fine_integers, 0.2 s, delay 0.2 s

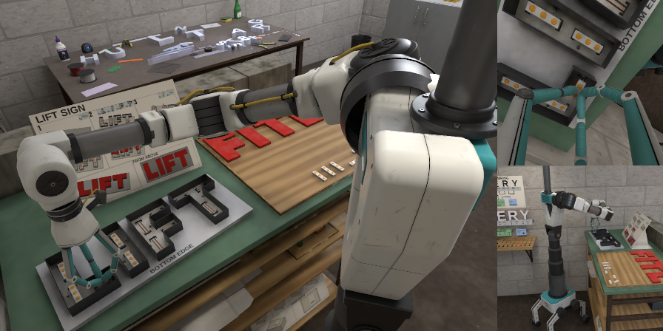R 549 26 918, -2 1 -100, -83 55 2, 4, tips 0 -12 199, 5 5 197, -5 5 197. Base. Camera 98 352 1549, 23 -76 -60, -96 -27 -3
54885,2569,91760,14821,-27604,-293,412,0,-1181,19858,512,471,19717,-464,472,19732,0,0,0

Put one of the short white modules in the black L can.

54909,2556,90081,14757,-27504,-663,0,0,-568,19644,63,53,19518,-50,-4,19493,3,19,-1
